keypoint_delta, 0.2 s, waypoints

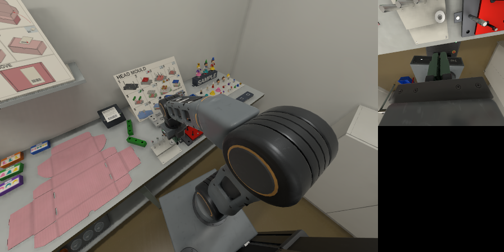R -63 476 341, -1 100 1, 76 0 64, 4. Base. Head -27 49. Camera 611, 0 76 65, 100 0 0

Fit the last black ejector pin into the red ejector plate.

R542500534505500503498500497
